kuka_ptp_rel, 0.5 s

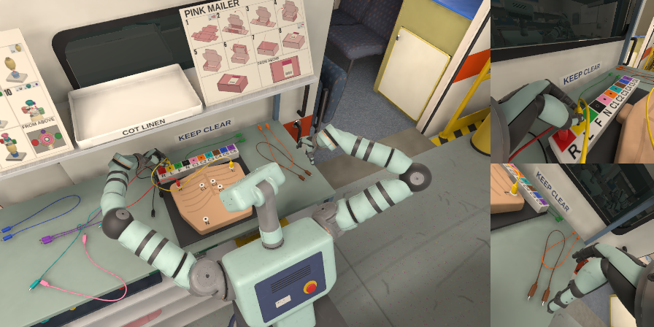R joints 77 137 -26 133 -85 72 -159, 439 -315 141, 0 0 -100, 100 0 0, 81, tips 13 -10 103, 18 89 104, 3 90 105. L joints 136 69 -122 69 -16 58 145, 699 186 90, -26 -65 -71, -92 40 -2, 2, tips 13 -27 104, 13 -47 105, 6 -38 53. Torso joints 57. Base. Camera -226 263 1096, 58 -27 -76, -44 -90 -2

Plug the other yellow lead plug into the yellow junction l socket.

R: PTP_REL {A1 -0.09, A2 -0.05, A3 0.12, A4 -0.02, A5 -0.04, A6 0.04, A7 0.05}
L: PTP_REL {A1 -1.33, A2 0.06, A3 0.45, A4 0.58, A5 0.60, A6 -1.15, A7 -0.72}
L: GRIP(0.1)
